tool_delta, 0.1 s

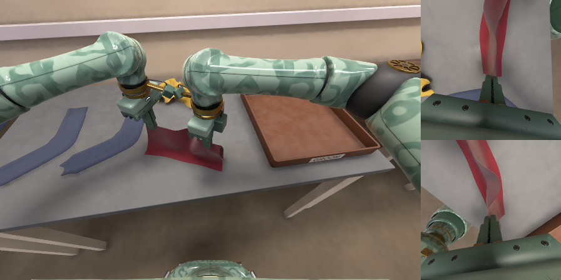R -7 367 279, 0 100 1, 40 -1 92, 2. L -181 365 346, 1 100 0, -40 1 -92, 2. Base. Head 0 52. Camera 486, 0 79 62, 100 0 0

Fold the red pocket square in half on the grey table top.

R522455490501499533500 L498491492499499532502 B500500500 E501501
